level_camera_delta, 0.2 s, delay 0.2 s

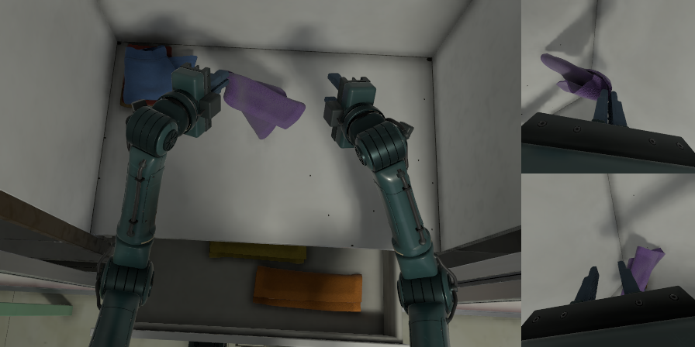R 143 847 397, -22 64 74, -5 75 -66, 35. L -62 829 409, 44 56 70, 3 -79 62, 4. Base. Camera 1916, 1 96 27, 100 -1 0

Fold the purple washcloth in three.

R502493482497499514501 L503477489509497512498 B500500500
